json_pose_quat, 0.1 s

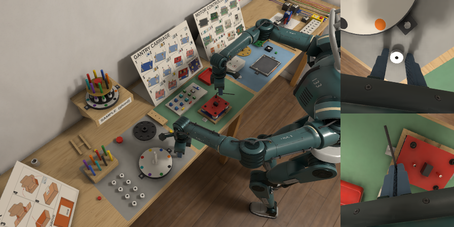R 478 -47 937, -19 -3 -98, -17 99 0, 3. L 581 317 862, 0 1 -100, 16 -99 -1, 31. Base. Camera 417 928 1946, 20 -59 -78, -95 -32 0
{"right": {"position": [0.478, -0.047, 0.937], "rotation": [0.096, 0.085, -0.992, 0.009], "gripper": 0.003}, "left": {"position": [0.581, 0.317, 0.862], "rotation": [0.005, -0.997, -0.081, -0.003], "gripper": 0.031}, "base": [0.000, 0.000, 0.000]}

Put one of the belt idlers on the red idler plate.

{"right": {"position": [0.478, -0.044, 0.937], "rotation": [0.093, 0.004, -0.996, 0.000], "gripper": 0.000}, "left": {"position": [0.581, 0.317, 0.861], "rotation": [0.007, -0.997, -0.081, -0.002]}}
